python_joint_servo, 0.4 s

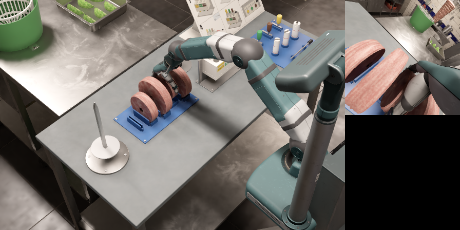R joints -4 45 80 29 -2, 706 60 99, -19 -3 -98, 98 10 -19, 96, tips 16 -15 121, 21 108 123, 4 105 125. Torso joints 680. Base. Camera -429 904 1535, 52 -40 -75, -65 -76 -4
arm.servo_j([-0.071, 0.779, 1.404, 0.504, -0.036])
arm.gripper.move(0.096)
arm.move_thumb(0.016, -0.015, 0.121)
arm.move_index(0.021, 0.108, 0.123)
arm.move_middle(0.004, 0.105, 0.125)
torso.move(0.680)
base.move(0.000, 0.000, 0.000)

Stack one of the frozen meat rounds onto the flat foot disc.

arm.servo_j([-0.073, 0.648, 1.310, 0.728, -0.030])
arm.gripper.move(0.092)
arm.move_thumb(0.015, 0.008, 0.125)
arm.move_index(0.020, 0.089, 0.127)
arm.move_middle(0.004, 0.093, 0.126)
